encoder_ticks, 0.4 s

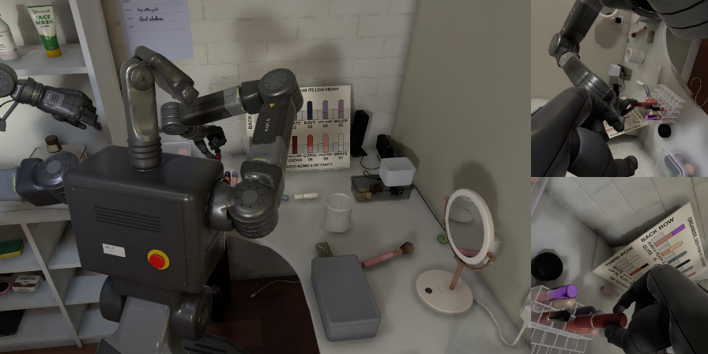R joints 122 1 -103 107 75 -101 97, 435 14 176, 3 -40 -92, 100 -3 4, 5, tips 15 32 125, 15 62 126, 7 44 67, -10 41 60, -21 41 54. L joints 125 108 -59 136 144 -79 -57, 240 283 351, 59 -11 -80, 4 99 -10, 20, tips 15 -22 125, 16 -71 126, 6 -43 74, -10 -40 66, -21 -39 59. Torso joints 190. Base. Camera -565 -414 862, 79 21 -58, 26 -97 -1
3433,2059,872,3267,2899,893,3151,5,15,32,125,15,62,126,7,44,67,-10,41,60,-21,41,54,3475,3277,1378,3597,3687,1153,1401,20,15,-22,125,16,-71,126,6,-43,74,-10,-40,66,-21,-39,59,190,0,0,2048

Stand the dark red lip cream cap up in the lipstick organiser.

3395,2036,816,3268,2862,923,3195,0,15,37,124,15,58,125,7,44,66,-10,42,59,-21,41,54,3475,3277,1379,3597,3687,1153,1402,20,15,-22,125,15,-71,126,6,-43,74,-10,-40,66,-21,-39,59,190,0,0,2048
